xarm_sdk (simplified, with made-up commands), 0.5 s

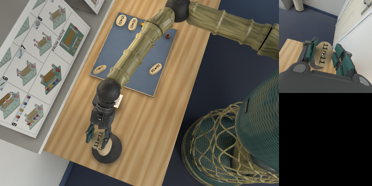R 738 304 330, 4 70 -71, 100 -5 0, 54. Base. Camera 527 401 1369, 10 -31 -95, -95 -30 0
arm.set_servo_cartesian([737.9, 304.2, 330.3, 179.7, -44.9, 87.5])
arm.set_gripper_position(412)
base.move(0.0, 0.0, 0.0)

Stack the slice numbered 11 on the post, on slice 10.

arm.set_servo_cartesian([739.3, 305.4, 319.1, 179.7, -44.9, 87.5])
arm.set_gripper_position(351)
base.move(0.3, 0.0, 0.0)
